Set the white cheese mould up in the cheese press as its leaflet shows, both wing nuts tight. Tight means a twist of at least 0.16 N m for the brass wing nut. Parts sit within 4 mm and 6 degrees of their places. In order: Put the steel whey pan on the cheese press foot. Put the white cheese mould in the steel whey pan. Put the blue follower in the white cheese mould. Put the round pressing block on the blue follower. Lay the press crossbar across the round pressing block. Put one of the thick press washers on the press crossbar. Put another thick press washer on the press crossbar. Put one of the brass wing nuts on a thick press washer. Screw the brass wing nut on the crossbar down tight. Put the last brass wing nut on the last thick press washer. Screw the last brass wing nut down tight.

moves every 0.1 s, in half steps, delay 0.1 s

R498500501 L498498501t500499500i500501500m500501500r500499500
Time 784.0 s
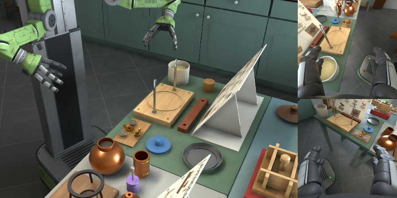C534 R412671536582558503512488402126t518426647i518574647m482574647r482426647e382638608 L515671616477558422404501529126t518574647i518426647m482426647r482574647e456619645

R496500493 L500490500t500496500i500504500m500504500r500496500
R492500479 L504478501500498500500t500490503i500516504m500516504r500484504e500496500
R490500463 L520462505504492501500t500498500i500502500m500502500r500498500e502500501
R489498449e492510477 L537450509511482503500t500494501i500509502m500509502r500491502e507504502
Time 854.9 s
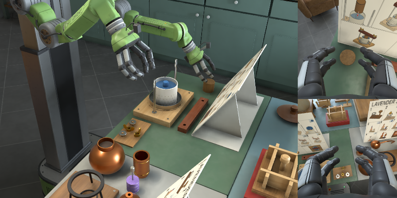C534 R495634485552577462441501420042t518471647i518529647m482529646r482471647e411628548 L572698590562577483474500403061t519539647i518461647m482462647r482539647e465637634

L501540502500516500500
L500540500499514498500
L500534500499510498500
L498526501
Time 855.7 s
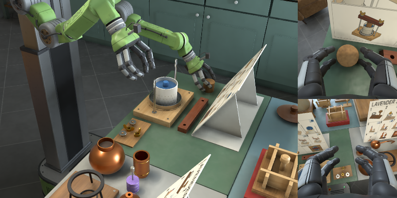C534 R495634485552577462441501420042t518471647i518529647m482529646r482471647e411628548 L573709590560576477464500407061t519539647i518461647m482461647r482539647e467639634

Lt500497500i500503500m500503500r500497500
Lt500491500i500508500m500508500r500492500
Lt500488500i500512500m500512500r500488500
Lt500488500i500512500m500512500r500488500
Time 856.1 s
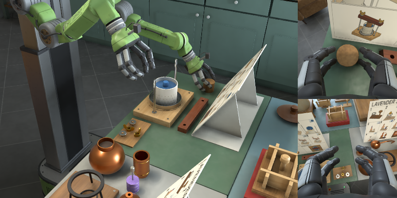C534 R495634485552577462441501420042t518471647i518529647m482529646r482471647e411628548 L572709590560576477464500407051t519533647i518466647m482466647r482534647e467639634

Lt500498499i500503499m500503499r500497499
Lt500494498i500510497m500511497r500489497
Lt500488496i500519494m500519494r500481494
Lt500486495i500521493m500521493r500478493
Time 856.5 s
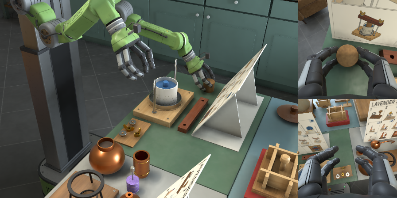C534 R495634485552577462441501420042t518471647i518529647m482529646r482471647e411628548 L572709590560576477464500407041t519528647i518471646m482471646r482530646e467639634

Lt500486495m500522493r500478493
Li500520494
Lt499487496
hold
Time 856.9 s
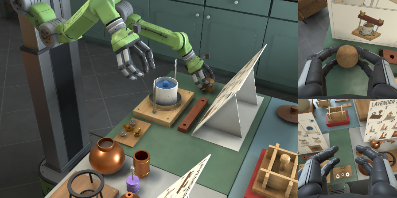C534 R495634485552577462441501420042t518471647i518529647m482529646r482471647e411628548 L572709590560576477464500407038t519527646i518472646m482471646r482529646e467639634

hold
L501486502
L500468500
L499448496500502500500
L494438491
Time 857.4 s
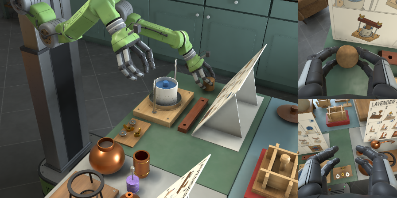C534 R496634485552577462441501420042t518471647i518529647m482529646r482471647e411628548 L573705590560576477464500407038t519527646i518472646m482471646r482529646e466638635

L493430481501504502500
L489432474501506502500
L485432465501508502500
L479434460502508501500
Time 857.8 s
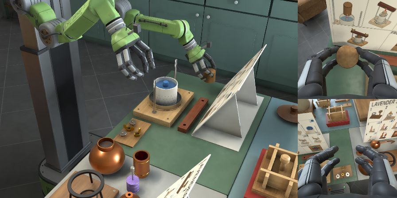C534 R495634485552577462441501420042t518471647i518529647m482529646r482471647e411628548 L571691585559577475460500408038t519527646i518472646m482471646r482529646e465635634

L473436451502508501500
L465440447501508504500
L456446443501508504500
L450452443501510504500
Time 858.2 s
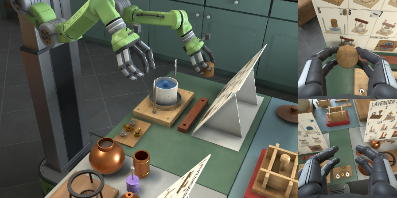C534 R496634485552577462441501420042t518471647i518529647m482529646r482471647e411628548 L565678575556578473455501411038t519527646i518472646m482471646r482529646e464631632

L445460448501510502500
L440468454501508502500
L433474458501508502500
L428478461501508504500
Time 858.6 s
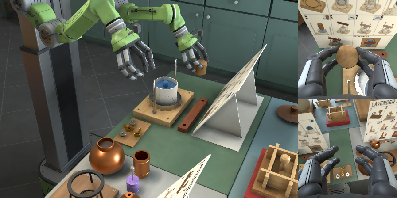C534 R495634485552577462441501420042t518471647i518529647m482529646r482471647e411628548 L552670563553579470450501414038t519527646i518472646m482471646r482529646e460629632

L421484467501510504500
L417490474501510502500
L415500483501508502500
L415508491499508504500
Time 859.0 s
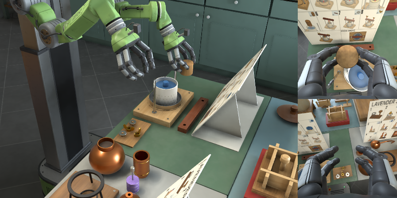C534 R495634485552577462441501420042t518471647i518529647m482529646r482471647e411628548 L536667556550580468444501417038t519527646i518472646m482471646r482529646e454629636

L421516498499508504500
L435522503
L456526505
L477524506
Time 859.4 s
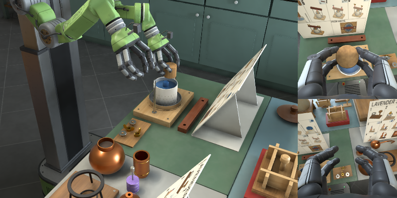C534 R495634485552577462441501420042t518471647i518529647m482529646r482471647e411628548 L520671556547581466441500419038t519527646i518472646m482471646r482529646e449629642

L490514503
hold
L498498501500502500500
hold
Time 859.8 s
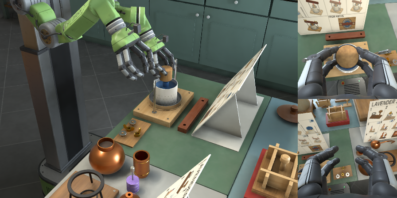C534 R496634485552577462441501420042t518471647i518529647m482529646r482471647e412628548 L519674556547581465441500420038t519527646i518472646m482471646r482529646e448630643

L497498503500500500500
hold
hold
L500510500502500499500
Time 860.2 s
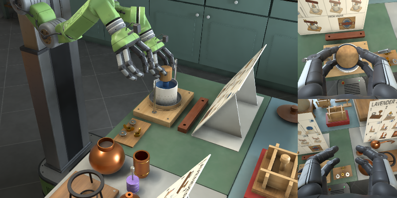C534 R495634485552577462441501420042t518471647i518529647m482529646r482471647e411628548 L518674556547581465440500420038t519527646i518472646m482471646r482529646e448630643

L501522498504500501500
L499530498
L498532501
L497528503
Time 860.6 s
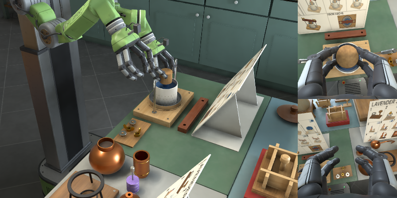C534 R496634485552577462441501420042t518471647i518529647m482529646r482471647e411628548 L519679556546582467440501420038t519527646i518472646m482471646r482529646e449631642

L499518502
hold
Lt500491497i500514496m500517495r500483495
L498498501t500497499i500505499m500506499r500494499
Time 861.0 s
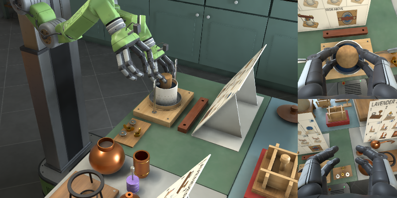C534 R495634485552577462441501420042t518471647i518529647m482529646r482471647e411628548 L519682556546582467440502420038t519527646i518473646m482471646r482529646e449632642

Lt500501500i500499500m500499500r500501500
Lt500501500i500499500m500499500r500501500
Lt500501500i500498500m500498500r500501500
Lt500502500i500498500m500498500r500502500
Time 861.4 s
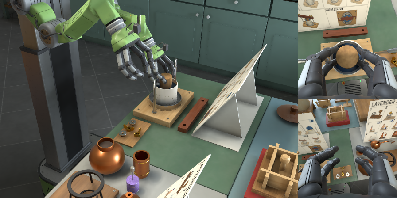C534 R495634485552577462441501420042t518471647i518529647m482529646r482471647e411628548 L519682556546582467440501420042t519529646i518470646m482469646r482531646e449632642

Lt500506500i500494500m500495500r500506500
Lt500508500i500493500m500493500r500507500
Lm500495500r500505500
hold
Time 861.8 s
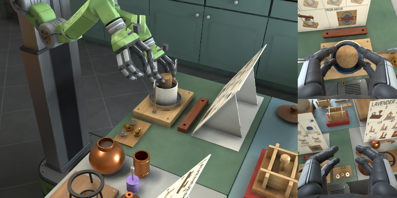C534 R495634485552577462441501420042t518471647i518529647m482529646r482471647e411628548 L519682556546582467440501420056t519536646i518464646m482463646r482537646e449632642

Lt499502501i500498501
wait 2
L498488501
L498474501
L499460502
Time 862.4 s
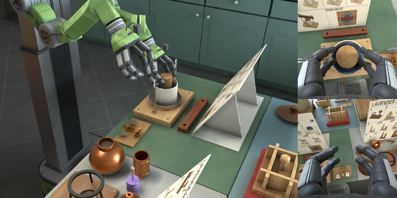C534 R495634485552577462441501420042t518471647i518529647m482529646r482471647e411628548 L519681555546582467440501420060t518538647i518462647m482463646r482538646e449631642

L499452502
L505448503
L515450502t500497500i500503500m500503501r500497501
L538454502499500498500t500495500i500505500m500505501r500495501
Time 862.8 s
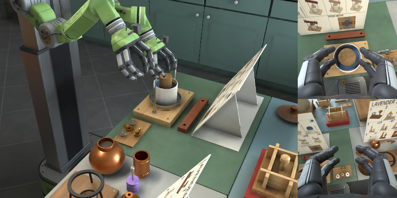C534 R495634485552577462441501420042t518471647i518529647m482529646r482471647e411628548 L520670556546582467440501420059t518538647i518462647m482463647r482537646e450628641

L561460505497500497500t500495500i500505500m500505500r500495500
L580468506495502495500t500495500i500505500m500505500r500495500
L593476507494504493500t500495500i500505500m500506500r500495500
L593488507494502493500t500495500i500505500m500505500r500495500
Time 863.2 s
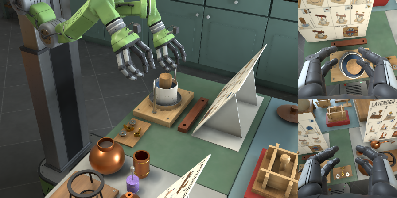C534 R495634485552577462441501420042t518471647i518529647m482529646r482471647e411628548 L534663556548580464439501421048t518532647i518468647m482468647r482532647e455628635

L584500507495502495500t500495500i500505500m500506500r500495500
L568512507495502495500t500494500i500506500m500506500r500495500
L550522508t500494500i500506500m500506500r500495500
L528528505t500494500i500506500m500506500r500495500
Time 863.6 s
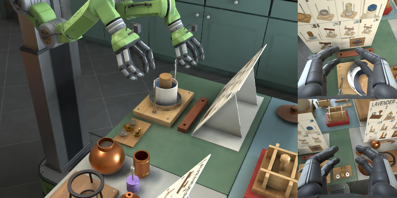C534 R496634485552577462441501420042t518471647i518529647m482529646r482471647e411628548 L551664557550577461438500422035t518525647i518474647m482475647r482526647e462628631

L511526503499500498500t500494500i500506500m500506500r500495500
L502514501t500495500i500506500m500506500r500495500
Lt500495500i500506500m500506500r500495500
L498500501t500495500i500506500m500506500r500495500
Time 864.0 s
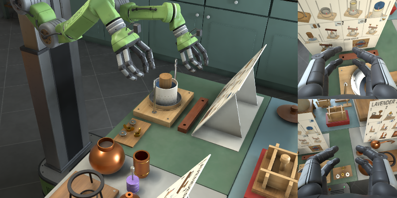C534 R495634485552577462441501420042t518471647i518529647m482529646r482471647e411628548 L554668558550577460438500422020t518518647i518481647m482482647r482520647e463629631

Lt500495500i500506500m500506500r500495500
Lt500495500i500506500m500506500r500495500
Lt500495500i500506500m500506500r500495500
Lt500495500i500506500m500506500r500495500
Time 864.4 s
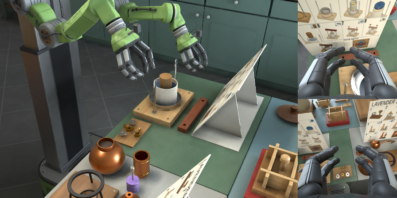C534 R495634485552577462441501420042t518471647i518529647m482529646r482471647e411628548 L554669558550577460438500422007t518511647i518488647m482489647r482514647e463629631

Lt500495500i500506500m500506500r500495500
Lt500495500i500505500r500495500 B502497500
Lr500494500 B507486500
Lt500498499i500504498m500503498r500498499 B515472500
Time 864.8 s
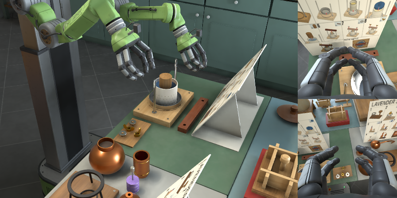C534 R495633485552577462441500420042t518471647i518529647m482529646r482471647e411628545 L554668557550577460438500422000t518506647i518493648m482495648r482509647e463629628

Lt500496498i500507497m500505497r500495498 B522460500
B525454500
Lt500494498i500508497m500506498r500494498 B525453500
R499502496500500500500 Lm500506498 B522459500
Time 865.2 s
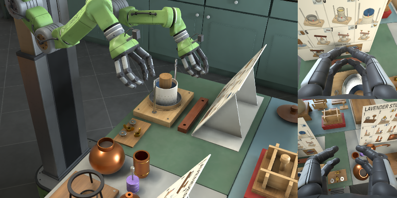C534 R495634464552577462440501420042t518471647i518529647m482529646r482471647e411628524 L554669537550577460438500422000t518506647i518494647m482495647r482508647e463629607

B516471500
Lt500496498i500506497m500505498r500496498 B508486500
R501488527 Lt500497498m500504498
hold
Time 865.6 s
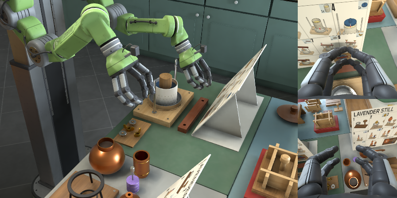C534 R495634451552577462441501420042t518471647i518529647m482529646r482471647e411628516 L554669523550577461438501422000t518505647i518493647m482496647r482508647e462629599

Lt500496498i500507497m500505497r500495498
hold
R498506484
Li500506497
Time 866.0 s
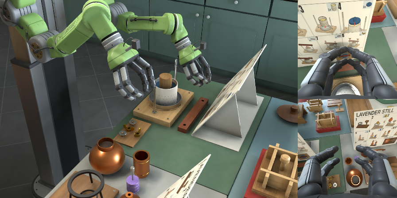C534 R495633454552576462440500420042t518471647i518529647m482529646r482471647e411628516 L554668527550577460438500422000t518506647i518494647m482496646r482508647e463629599

Lt500496498
hold
Lt500497498
hold
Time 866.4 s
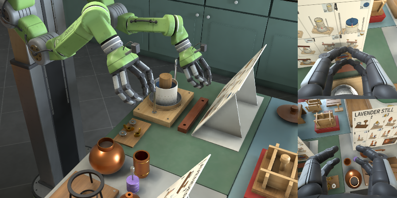C534 R495634452552577462440501420042t518471647i518529647m482529646r482471647e411628516 L554669525550577460438500422000t518506647i518493647m482496646r482508647e462629599

L503504510i500505498
L506514517504504499500
L510524530513512501500m500504498
L514532544525524500500
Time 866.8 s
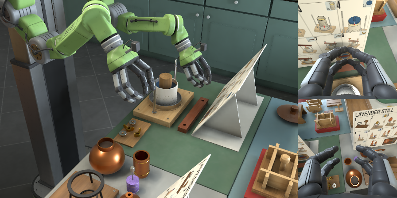C534 R495634453552577462441500420042t518471647i518529647m482529646r482471647e411628516 L555671528550577461436502423000t518506646i518494647m482495646r482508647e463630599

L516536552531534500500t500497498
L517534549533538502500r500496498
L517532547534540503500
L517532547532542504500
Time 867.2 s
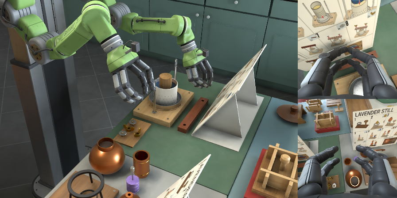C534 R495634453552576462441500420042t518471647i518529647m482529646r482471647e411628516 L558678538540586468419517443000t518506646i518494647m482495646r482508646e468629598

L515534548532542504500
L514532544531542506500t500497499i500504498
L514532544529544507500
L516532545527544507500
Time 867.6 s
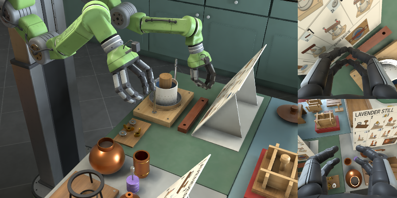C534 R495634453552577462441500420042t518471647i518529647m482529646r482471647e411628516 L561686548527594478405522477000t518506646i518494647m482495646r482508646e476628597

L517534547525544510500
L517532547523546510500t500498498m500504498
L516532545522546513500
L516532543520546513500
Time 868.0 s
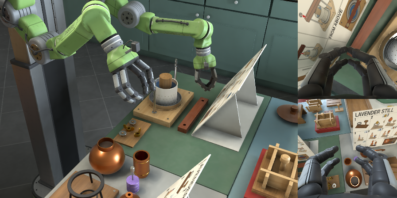C534 R495634453552576462441500420042t518471647i518529647m482529646r482471647e411628516 L565695560512599490403514518000t518507646i518494646m482495646r482508646e486626595

L517534547518546514500
L515536550516544512500
L514530544511530510500r500497498
L509522533505514505500
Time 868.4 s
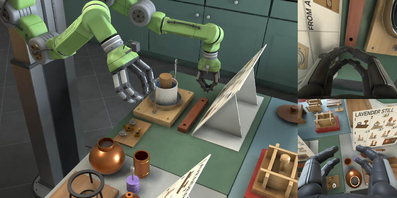C534 R495634453552577462441500420042t518471647i518529647m482529646r482471647e411628516 L568702569501600498411502546000t518507645i518494646m482495646r482508646e496623594

L506512521502506501500
hold
L498498501
Lm500503498
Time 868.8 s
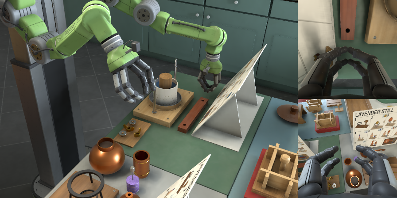C534 R495634453552577462440500420042t518471647i518529647m482529646r482471647e411628516 L569704573500600500413500549000t518507645i518494646m482495646r482508646e497623595

hold
hold
hold
L498498499
hold
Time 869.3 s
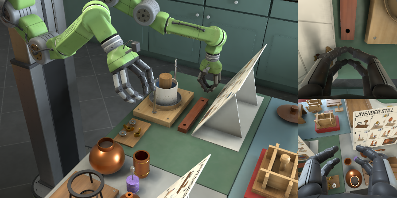C534 R495634453552577462440500420042t518471647i518529647m482529646r482471647e411628516 L569705572500600500413500549000t518507645i518494646m482495646r482508646e497623595

hold
L499512496
L500526492
L500536494
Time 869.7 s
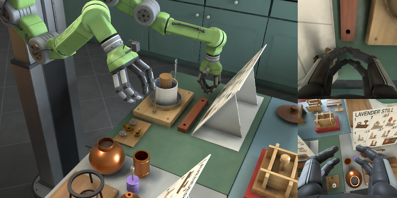C534 R495634453552577462440500420042t518471647i518529647m482529646r482471647e411628516 L569708571500600500413500549000t518507645i518494646m482495646r482508646e499623594

L498536494
L491524488
L484510477
L476500463
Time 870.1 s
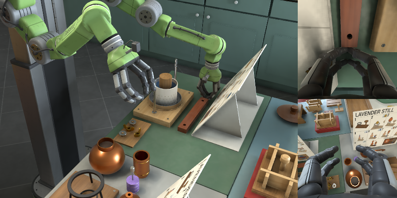C534 R495634453552577462440500420042t518471647i518529647m482529646r482471647e411628516 L568713567500600500413500549000t518507645i518494646m482495646r482508646e499624592

L468498450t500492497i500510495m500510496r500490496
L464498443
L464498441i500511496
L466498441t500492498m500510496
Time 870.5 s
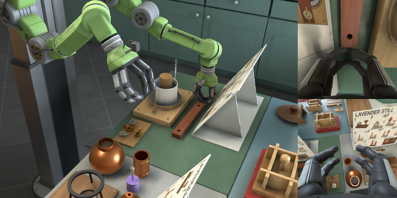C534 R495634453552577462440500420042t518471647i518529647m482529646r482471647e411628516 L561713555500600500413500549000t518506646i518494646m482496646r482507646e495625588

L464500443500500500500
L464498443r500490496
L464498443i500512494
L466498443t501492496r500489496
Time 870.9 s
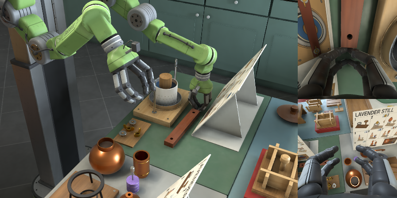C534 R495634453552577462440500420042t518471647i518529647m482529646r482471647e411628516 L554713544500600500413500549000t518505647i518494647m482496646r482508646e492625583

L467498447m500510495
L475496459t500491497i500513495m500511496
L483490475
L491472490m500511495e492502500
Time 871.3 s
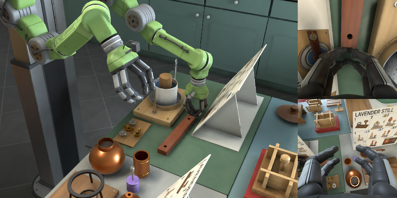C534 R495634453552577462440500420042t518471647i518529647m482529646r482471647e411628516 L549712535500600500413500549000t518505647i518494648m482496647r482508646e491624579

L495456495t500492496i500513494m500510495
L487462483t500500498i500504497m500501498r500497498
L474478463t500516500i500487499m500484500r500513500
L462490444t500521499i500476499m500474500r500523500
